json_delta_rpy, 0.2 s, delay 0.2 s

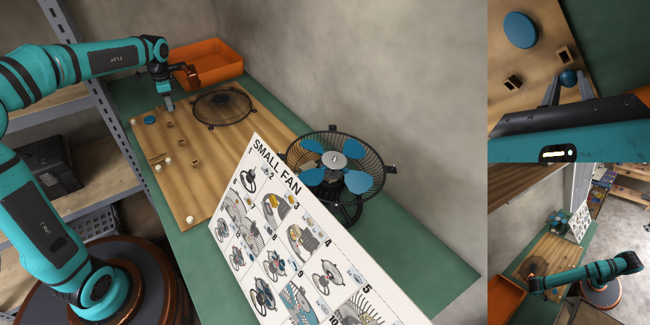R 555 377 27, 0 0 -100, 24 97 0, 32. Base. Camera 385 -523 637, 31 59 -74, 86 -51 -5

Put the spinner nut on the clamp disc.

{"arm": {"position": {"x": 12.7, "y": -36.5, "z": 16.9}, "rotation": {"roll": -0.4, "pitch": 0.1, "yaw": 9.3}, "grip": 0.20}}
